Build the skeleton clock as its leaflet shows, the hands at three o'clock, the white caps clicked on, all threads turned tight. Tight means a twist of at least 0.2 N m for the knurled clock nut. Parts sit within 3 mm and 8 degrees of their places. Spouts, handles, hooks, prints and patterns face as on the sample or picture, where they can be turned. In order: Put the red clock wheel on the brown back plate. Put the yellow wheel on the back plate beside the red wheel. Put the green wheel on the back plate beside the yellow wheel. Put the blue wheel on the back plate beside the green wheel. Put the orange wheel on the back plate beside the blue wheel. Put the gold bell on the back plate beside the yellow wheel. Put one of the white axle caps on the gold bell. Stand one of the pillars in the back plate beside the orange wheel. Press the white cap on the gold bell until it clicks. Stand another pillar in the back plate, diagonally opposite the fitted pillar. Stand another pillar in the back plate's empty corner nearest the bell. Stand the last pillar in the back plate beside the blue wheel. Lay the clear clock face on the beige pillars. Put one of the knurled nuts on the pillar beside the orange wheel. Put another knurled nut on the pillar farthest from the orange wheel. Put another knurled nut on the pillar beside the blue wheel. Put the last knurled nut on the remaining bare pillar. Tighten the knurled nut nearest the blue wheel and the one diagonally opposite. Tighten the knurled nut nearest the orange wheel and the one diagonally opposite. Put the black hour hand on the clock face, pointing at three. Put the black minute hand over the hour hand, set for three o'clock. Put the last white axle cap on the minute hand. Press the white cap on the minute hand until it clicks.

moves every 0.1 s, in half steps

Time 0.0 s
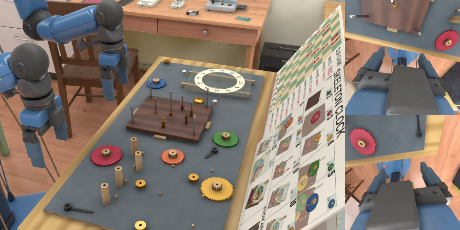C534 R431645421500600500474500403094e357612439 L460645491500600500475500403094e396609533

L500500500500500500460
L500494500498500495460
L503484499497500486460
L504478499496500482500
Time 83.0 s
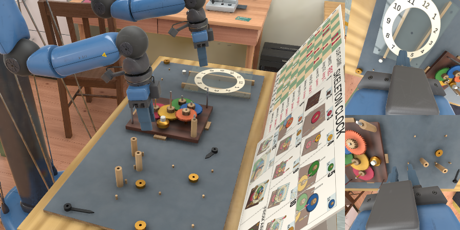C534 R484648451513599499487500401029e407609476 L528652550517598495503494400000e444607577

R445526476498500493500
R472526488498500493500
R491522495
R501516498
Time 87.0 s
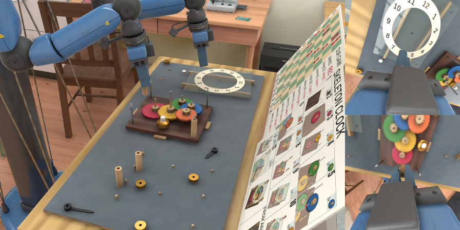C534 R482639497517598501510499401016e401610485 L528652550517598495503494400000e444607577

R513476598502488501500
R513482588502488501500
R509500558502490501500
R506516530502492501500
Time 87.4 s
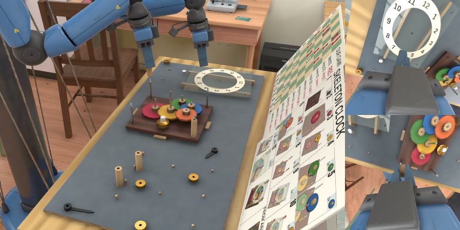C534 R484635515517599503519500402016e407609490 L528652550517598495503494400000e444607577

R504520512500494500500
R503516503
hold
hold
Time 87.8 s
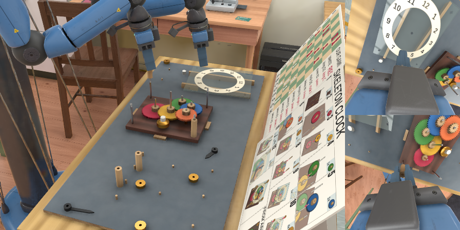C534 R484638516517598503522500402016e407609491 L528652550517598495503494400000e444607577

hold
R501512503503500497500
R500518500505500493500
R500520500503500492500
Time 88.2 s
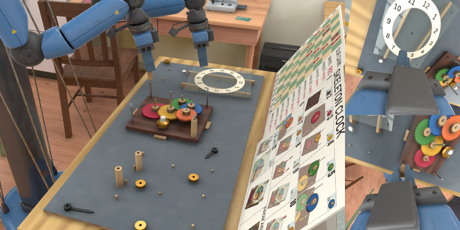C534 R484639516520598505522501402016e404609490 L528653550517598495503494400000e444607577

R500520500502500494500
R502518501501500496500
R504514501500500500500
R506512502497500508500
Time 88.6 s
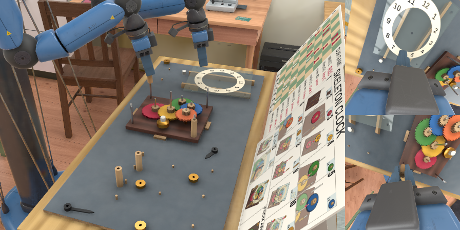C534 R483642516523597506522501402016e401610488 L528652550517598495503494400000e444607577

R508510503496500511500
R508506503497500508500
hold
hold
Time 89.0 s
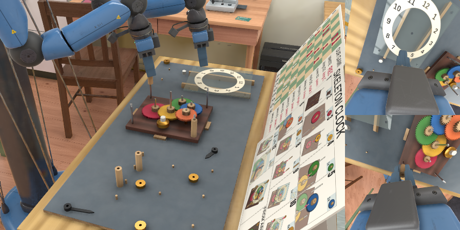C534 R484643516517598504522501402016e405609490 L528652550517598495503494400000e444607577

R504522501
R504544501
R503558503
R503560503
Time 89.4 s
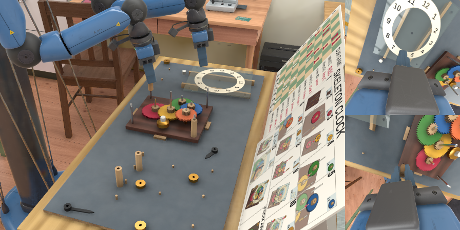C534 R484651516517598504522501402016e403610489 L528652550517598495503494400000e444607577

R502546501
R502530501
hold
R504506501
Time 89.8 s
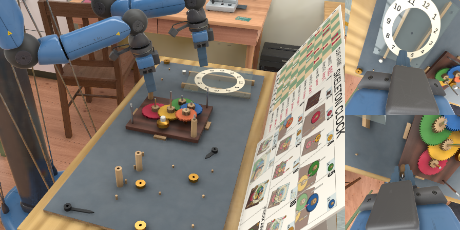C534 R484657516517598504522501402016e402610489 L528652550517598495503494400000e444607577

hold
hold
R504504501500500500510
R504504501500500500507
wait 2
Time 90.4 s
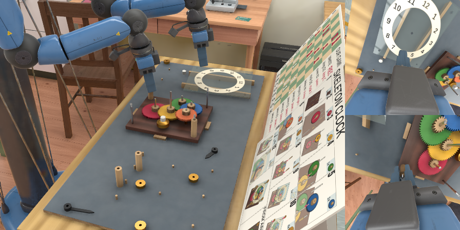C534 R484657516517598505522501402022e402610489 L528652550517598495503494400000e444607577

hold
hold
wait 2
R503484503500500500506
R503462499500502500500
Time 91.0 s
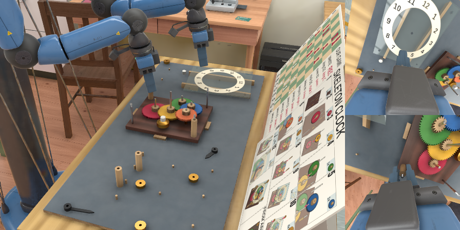C534 R484656516518598505522501402023e402610489 L528652550517598495503494400000e444607577

R502444484499508502500
R499436461497512501500
R495452432498516499500
R491478407500518500500
